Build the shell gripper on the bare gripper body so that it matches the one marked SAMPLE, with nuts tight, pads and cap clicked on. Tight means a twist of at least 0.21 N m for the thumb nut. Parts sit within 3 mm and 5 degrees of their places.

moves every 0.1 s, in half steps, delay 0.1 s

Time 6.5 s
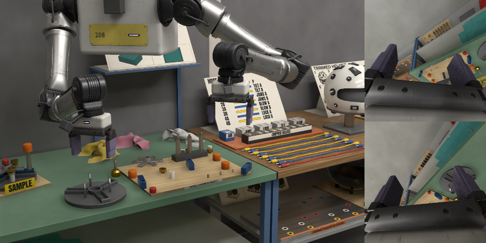C514 R439604577500600500405500530094e398585642 L533585588500600500405500530094e585558648

hold
R500494500 L500494500
R500480500e500482500 L500480500e500482500
R500464500e500464500 L500464500e500464500
R501454498e500454500 L500454500e500454500
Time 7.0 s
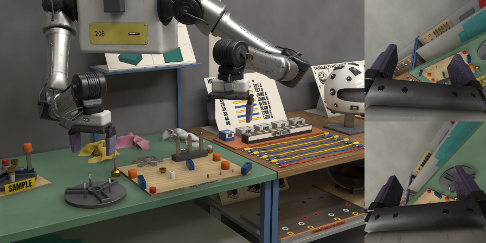C514 R439601577500600500405500530094e398583642 L533582588500600500405500530094e585557648

R500456500e500456500 L500456500e500456500
R500460500e499458502 L500462500e499458502
R500476500e499470502 L500476500e499470502
hold
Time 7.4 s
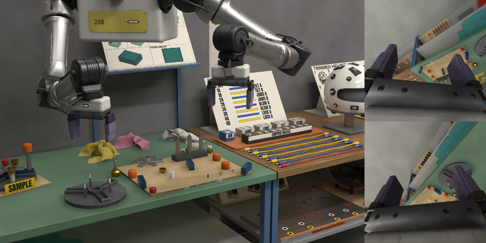C514 R439592577500600500405500530094e398574642 L533574588500600500405500530094e585548648

hold
hold
hold
hold
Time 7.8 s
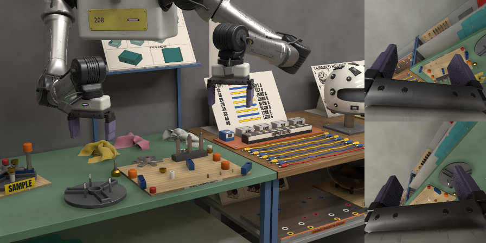C514 R439592577500600500405500530094e398572642 L533573588500600500405500530094e585546648

hold
R503504507500498500500
R511510516501494503500
R523520528501488505500
R532528540502484508500
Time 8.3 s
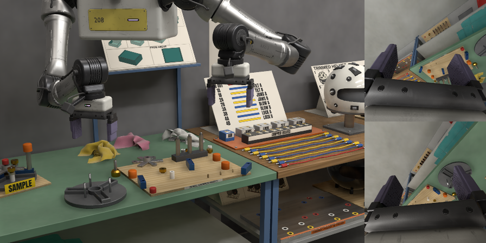C514 R441593579499600500404499528094e398573643 L533573588500600500405500530094e585546648

R538536553502478508500
R544542566501474510500e504516528
R552548580503470511500e505518531
R557552595504466512500e508520537
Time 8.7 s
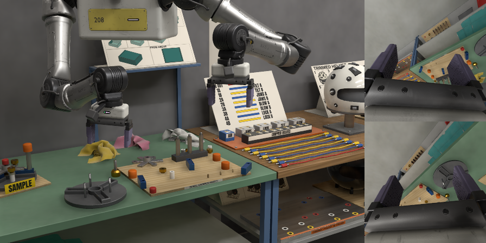C514 R450601591491600500401491511094e400576648 L533573588500600500405500530094e585546648

R562556611506460510500e511524544
R564556627506456510500e510524550
R563554640505454508500e510524553
R561550655506452506500e509522559
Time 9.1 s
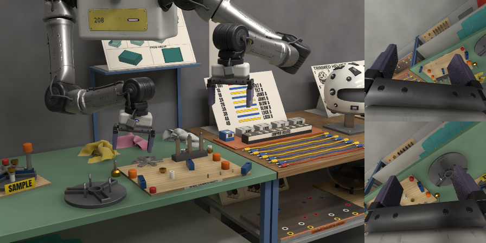C514 R463613616483599500403483481094e402581657 L533573588500600500405500530094e585546648

R555546668509450505500e510522562
R549540679510448503500e510520564
R542532686509446501500e509518566
R536522689510446499500e509516566
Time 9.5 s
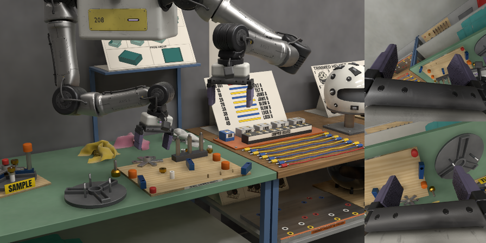C514 R475622652480598498418482446094e404585670 L533573588500600500405500530094e585546648

R526512690509446496500e507514567
R517502690510448494500e505510566
R506494685511450493500e504508563
R499488677512452491500e504506560
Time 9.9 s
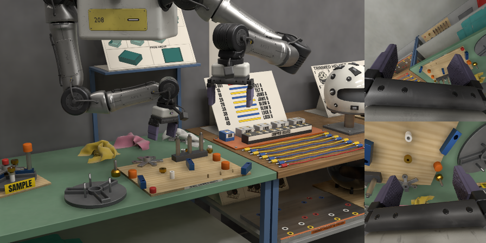C514 R480624692484599497445488418094e406588684 L533573588500600500405500530094e585546648

R491480663512456491500e502504555
R485476650511460490500e502500550
R484474632510464492500e503500546
R482474615510468492500e501500540
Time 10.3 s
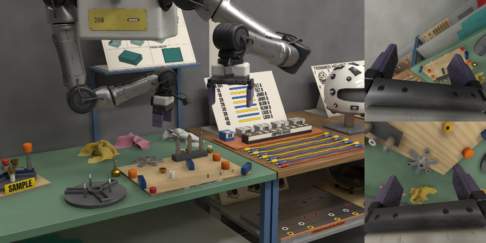C514 R478620726492600500473498404094e407589695 L533573588500600500405500530094e585546648

R482474596509474493500e500500535
R480478577507478492500e498498527
R484482558506484494500e499498521
R489488538504490498500
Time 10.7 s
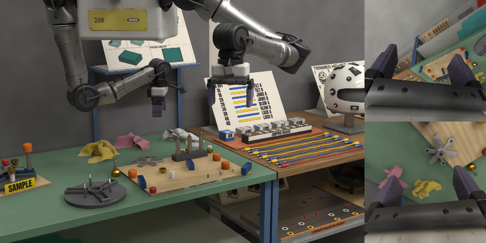C514 R474615745497600504491504400094e407589703 L533573588500600500405500530094e585546648

R496494519503494499500
hold
R500500500
hold
hold
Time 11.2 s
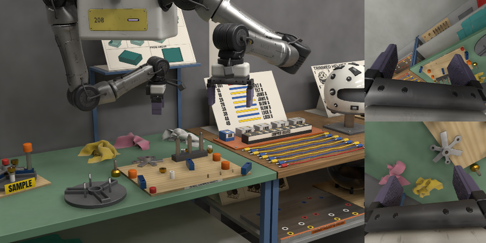C514 R473614749497600505495505400094e407589705 L533573588500600500405500530094e585546648

L490512508500504500500e509486501
L479526520500512500500e519468500
L461550542500522500500e524458498
L446570559500530500500e510484503
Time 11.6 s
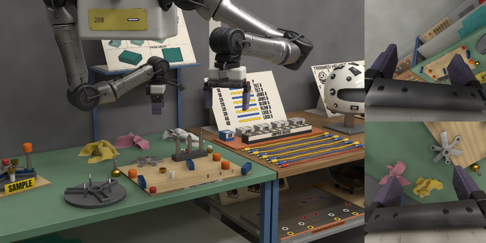C514 R473614749497600505495505400094e407588705 L530577591500600500407500536094e587543648

L436582571500536500500e490522513
L430588575500538500500e474548520
L430590575502538501500e467558524
L430590575501540503500
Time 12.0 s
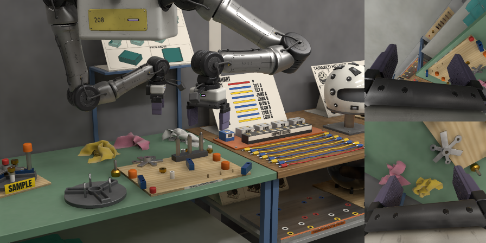C514 R473614749497600505495505400094e407589705 L517595606501600500419501559094e586546650

L430590575500540500500
L429590576500538500500
L430588575500538500500e445562542
L430588575500538500500e443560548
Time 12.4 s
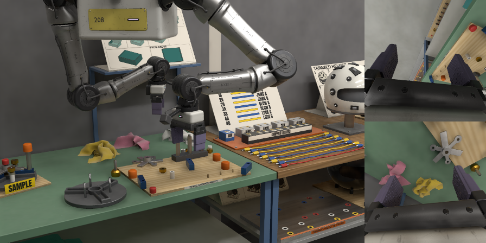C514 R473614749497600505495505400094e407588705 L502614622501600500439500579094e576559656

L429590576502540501500e441554540
L430588575501538503500e444546527
L435584570499536502500e445540521
L440576565500534500500e447536519
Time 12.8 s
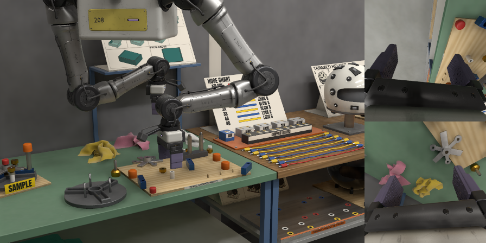C514 R473614749497600505495505400094e407589705 L487633638500600500464500593094e564570664

L454558549500526500500e458526512
L470536531500516500500e473516507
L489516514
hold
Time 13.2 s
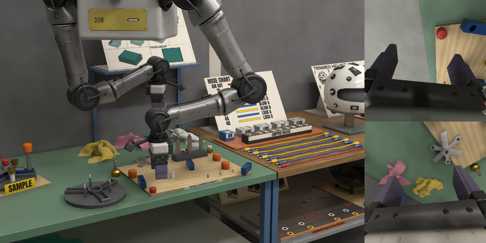C514 R473614749497600505495505400094e407589705 L479644647500600500480500598094e555576667

hold
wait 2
B499501497
B497502490
B495504483
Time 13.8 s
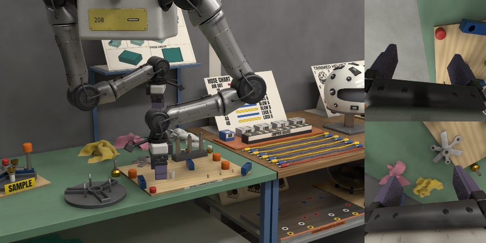C514 R473614749497600505495505400094e407588705 L479644647500600500480500598094e555576667

B494507476
L501500498 B491508469
B488509463
B486511457
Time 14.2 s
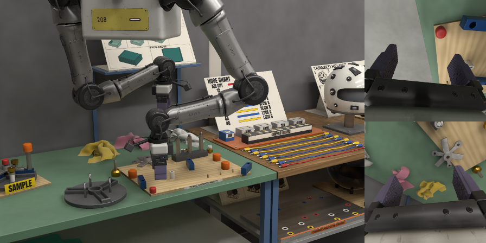C514 R481614749498600505488505401094e411588710 L479644647500600500487500599094e556576662

B484513450
B481514444
B478515439
B475515435
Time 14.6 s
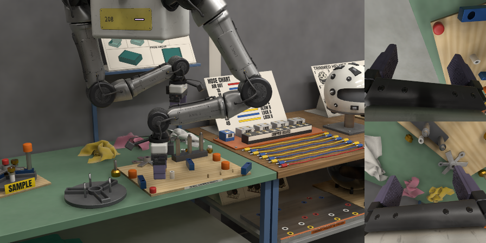C514 R496614749498600506474505404094e422588721 L480644648500600500501500600094e559576653

B471515430
B468515426
B465514423
B462513420
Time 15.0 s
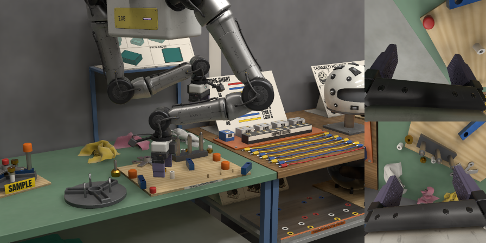C514 R518614749500600506455505411094e440588735 L482644653500600500521500598094e560576641

B460512417
B458510415
B456506413
B455503413
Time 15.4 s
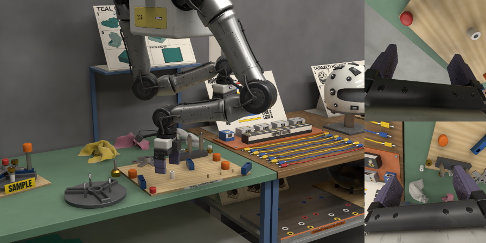C514 R544614745501600506435505424094e465588752 L486644662500600500544500590094e558576631

B455502414
B455499414
B457495415
B459493417
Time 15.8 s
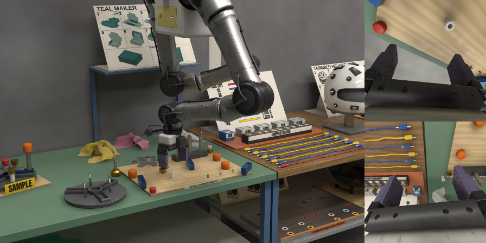C514 R568614740503600505418505443094e493588767 L491644674500600499566500575094e553576626

B461491419
B463489422
B466487425
B469486429
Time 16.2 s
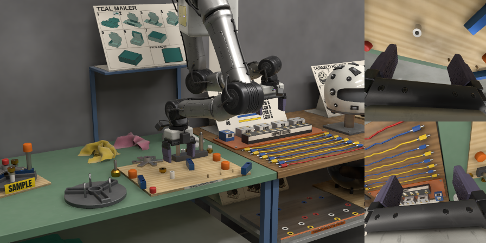C514 R587614734504600505407505465094e520588777 L496644688500600500582500557094e545576627

B472486433
B476487438
B479487443
B482488449
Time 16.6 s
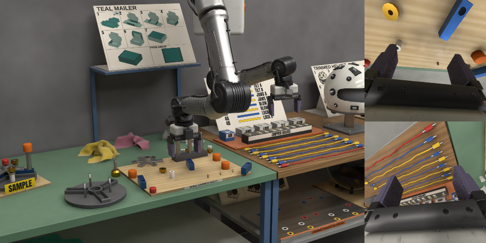C514 R599614728505600504401505484094e542588784 L500644702500600500592500540094e536576631

B485489455
B488490461
B491491467
B493493474
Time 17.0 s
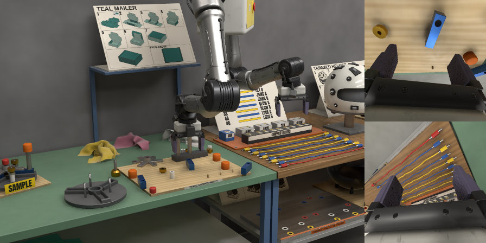C514 R604614723505600503400505498094e556588786 L503644711500600500596500527094e529576636

B495495481
B497497489
B499499495
hold
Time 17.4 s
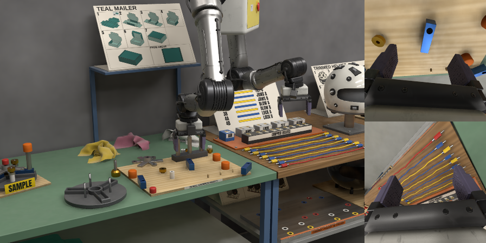C514 R606614722505600503400505504094e561588787 L504644715500600500598500521094e526576639

hold
hold
hold
L502518504
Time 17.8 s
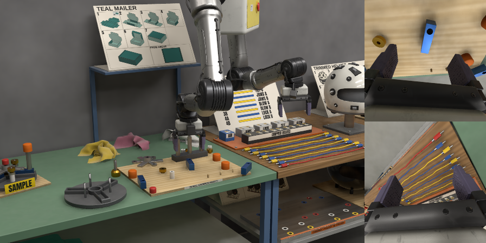C514 R606614721505600503400505504094e561588787 L504644715500600500598500521094e525576639

L504534505500502500460
L505542508500502500460
L503540507500500500460
L501526503
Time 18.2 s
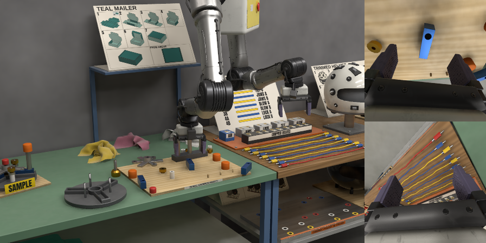C514 R606614721505600503400505504094e561588787 L505650716500600500598500520094e526578641

hold
L500500500500500500460
L500498500500500500460
L500500500500500500467
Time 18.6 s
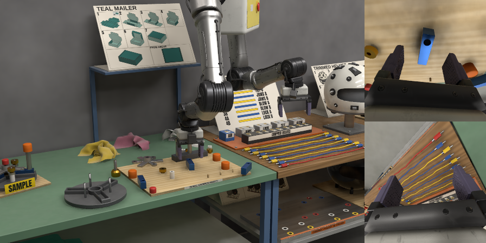C514 R606614721505600503400505504094e561588787 L505654716500600500598500521068e526578643

hold
L500500500
hold
hold
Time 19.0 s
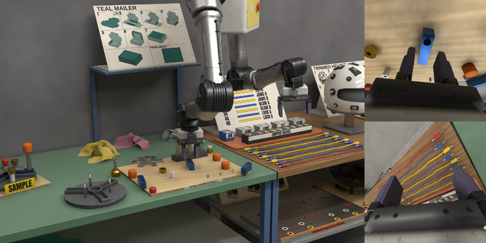C514 R606614721505600503400505504094e561588787 L505654716500600500598500521035e526578643

hold
L498514499
L498526499503502499500
L500530500
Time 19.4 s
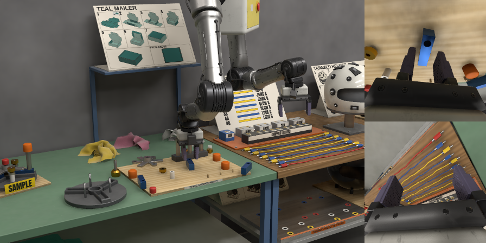C514 R606614721505600503400505504094e561588787 L505655716500600500598500520035e526578643

L500526500500500500500
L502516501
L500506500
hold
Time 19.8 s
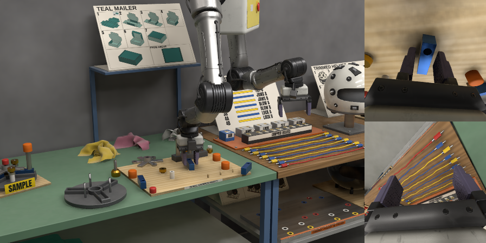C514 R606614722505600503400505504094e561588787 L505660716500600500598500520035e525579645

L498500499500500500465
L500500500
hold
hold
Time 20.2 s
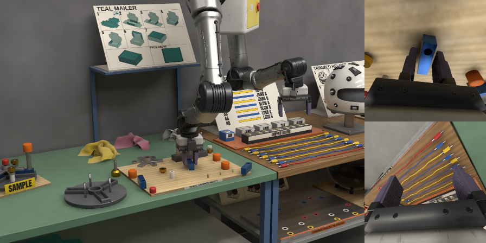C514 R606614721505600503400505504094e561588787 L505660716500600500598500520026e525579645

hold
hold
hold
L500492500
L500484500
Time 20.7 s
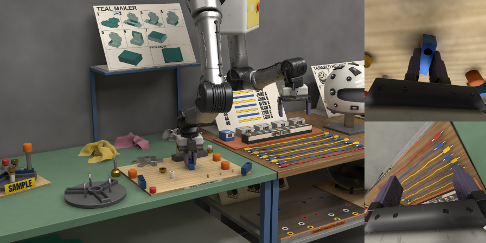C514 R606614721505600503400505504094e561588787 L505660716500600500598500520019e525579645

L500480500
L500482500
L500488500
hold
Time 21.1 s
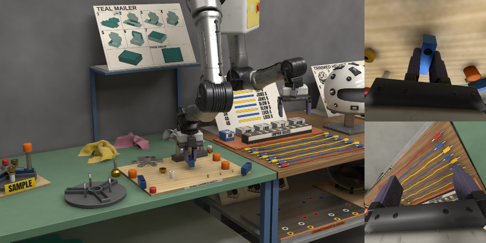C514 R606614721505600503400505504094e561588787 L505656716500600500598500520019e526579643

hold
hold
L493486496500502500500
L483470490500506500500
L453458469500514500500
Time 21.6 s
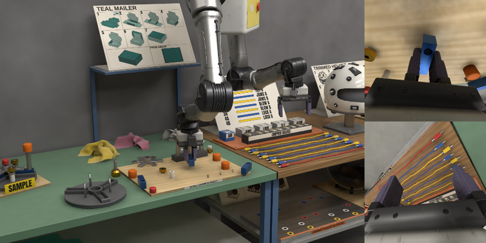C514 R606614722505600503400505504094e561589787 L505655716500600500598500520019e525578643

L426454448500520500500
L405460433500526500500
L395468426500530500500
L391478426500532500500
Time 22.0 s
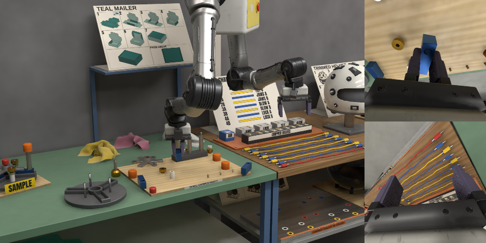C514 R606614721505600503400505504094e561588787 L491646706500600500600500506019e514572633

L389482425500532500500
L390488423500532500500
L390494423500530500500
L390500423499530502500
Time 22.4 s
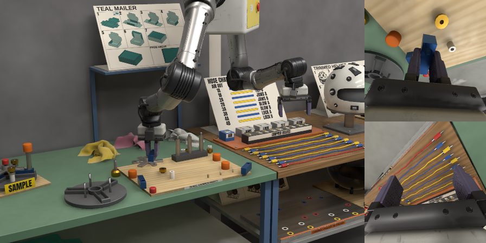C514 R606614721505600503400505504094e561588787 L468642690500600500598500482019e498561623

L392504424499532502500
L392512424500532500500
L395522426500530500500
L416536442499524502500
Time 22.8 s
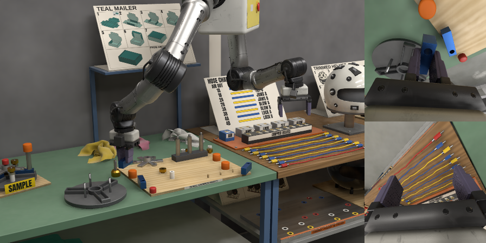C514 R606614721505600503400505504094e561588787 L444643674500600500592500460019e487553620

L442544460499518502500
L474542482
L491530495
L502516501
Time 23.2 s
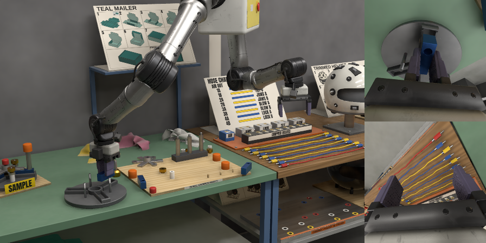C514 R606614721505600503400505504094e561588787 L431652665500600500586500449019e481555625

L502506501
hold
hold
L502502501500498500500
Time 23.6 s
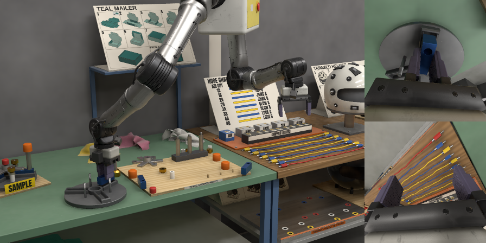C514 R606614721505600503400505504094e561588787 L431654665500600500586500449019e481557626

L503504502498496499500
L502506501
L500506500500498500500
L498504499
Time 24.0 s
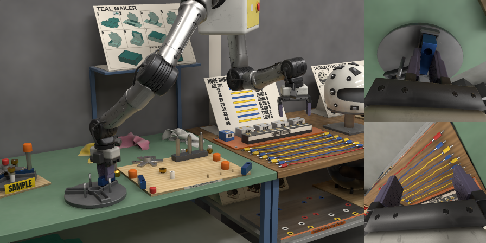C514 R606614721505600503400505504094e561588787 L431655665500600499587499450019e481557626

L499502497
L498502499
L498506499
L499512502
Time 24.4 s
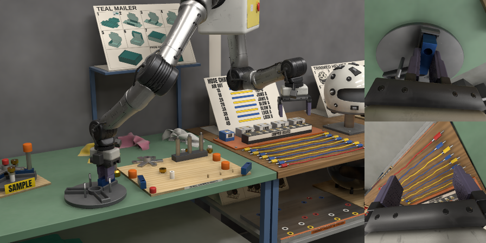C514 R606614721505600503400505504094e561588787 L431656665500600500587499451019e481558627

L499514502
L499510502
L498508499
hold
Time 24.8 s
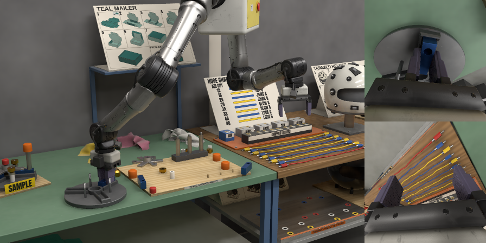C514 R606614721505600503400505504094e561589787 L431658665500600499587500450019e481559628

hold
L499502502500500500515
L499502502500500500507
hold
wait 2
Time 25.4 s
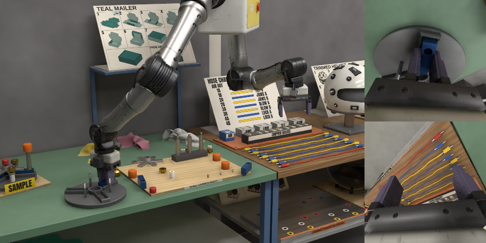C514 R606614721505600503400505504094e561588787 L431658665500600500587500450022e481559628

hold
L501498498
L500486500
L502474501500498500500
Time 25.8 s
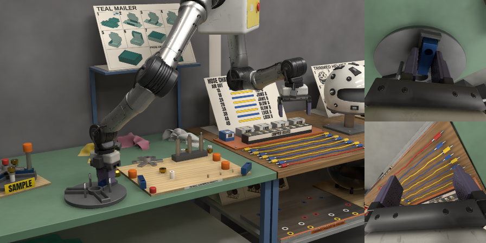C514 R606614721505600503400505504094e561589787 L431658665500600500587500450026e481559629

L513468501500490500500
L531472503500478500508
L553482509500462500500
L569488514500450500500
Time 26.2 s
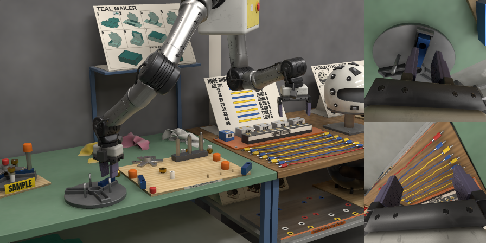C514 R606614721505600503400505504094e561588787 L435652666500600500592500461026e483556624

L580496514500444500500
L582500512500442500500
L576504514501444498500
L567508513501450498500
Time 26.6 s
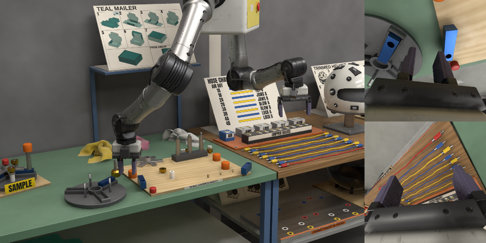C514 R606614721505600503400505504094e561589787 L452651669500600500600500500034e493556619

L549510509500464500500
L532510505500478500500
L514506504500490500500
hold
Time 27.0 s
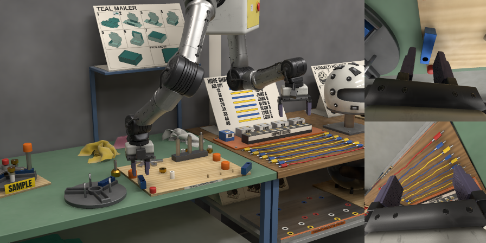C514 R606614721505600503400505504094e561588787 L461653670500600500597500524034e501558618

hold
L498502499500500500500
hold
L500500500
L500502500
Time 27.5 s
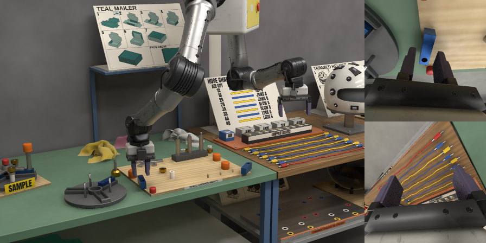C514 R606614721505600503400505504094e561588787 L461653670500600500597500524034e501558619

L503514499500498500500
L503526502
L505530503
L502528501
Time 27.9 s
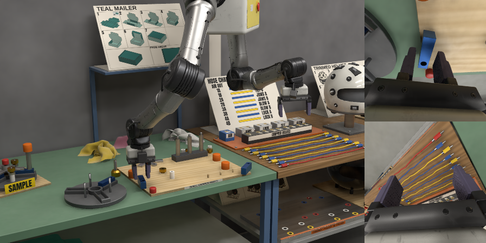C514 R606614721505600503400505504094e561588787 L462657670500600500597500525034e502560620

L500516500
hold
L500500500
L500500500500500500466
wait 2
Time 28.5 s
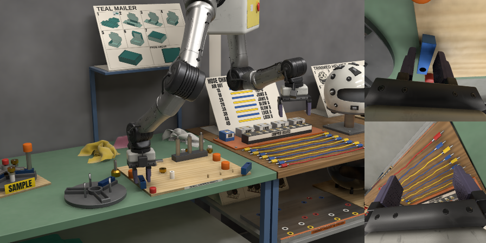C514 R606614721505600503400505504094e561588787 L462660671500600500597500525034e502562622

hold
hold
hold
hold
